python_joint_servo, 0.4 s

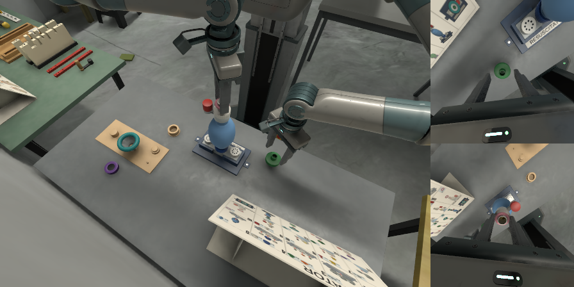R joints 88 9 -91 116 -92 90 -28, 432 60 285, 0 0 -100, -70 -71 0, 41. L joints 63 54 -102 133 -126 78 -124, 372 245 79, 0 0 -100, -50 -87 0, 68. Torso joints 767. Base. Camera 767 260 713, -43 -29 -86, -53 85 -2
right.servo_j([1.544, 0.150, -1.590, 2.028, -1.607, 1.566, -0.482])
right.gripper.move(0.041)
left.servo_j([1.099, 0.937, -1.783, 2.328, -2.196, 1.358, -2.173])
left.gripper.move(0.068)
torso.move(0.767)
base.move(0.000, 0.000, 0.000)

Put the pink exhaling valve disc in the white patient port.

right.servo_j([1.525, 0.150, -1.606, 2.028, -1.633, 1.556, -0.482])
right.gripper.move(0.001)
